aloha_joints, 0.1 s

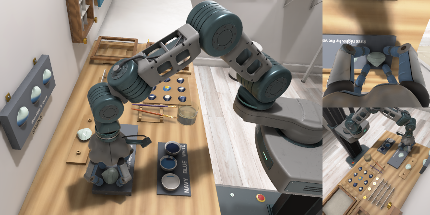R joints 8 -34 44 85 0 52 -24, 630 182 37, 0 0 -100, 64 77 0, 58, tips 0 -37 157, 40 0 157, 0 39 157, -39 0 157. Torso joints 574. Base. Camera 502 620 670, 1 -77 -64, -99 -7 8
[0.135, -0.602, 0.767, 1.476, -0.002, 0.899, -0.412, 0.36, 0.000, -0.037, 0.157, 0.040, 0.000, 0.157, 0.000, 0.039, 0.157, -0.039, 0.000, 0.157, 0.574, 0.000, 0.000, 0.000]

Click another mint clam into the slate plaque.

[0.135, -0.602, 0.769, 1.476, -0.002, 0.898, -0.411, 0.28, 0.000, -0.031, 0.155, 0.029, 0.000, 0.154, 0.000, 0.029, 0.154, -0.029, 0.000, 0.154, 0.574, 0.000, 0.000, 0.000]
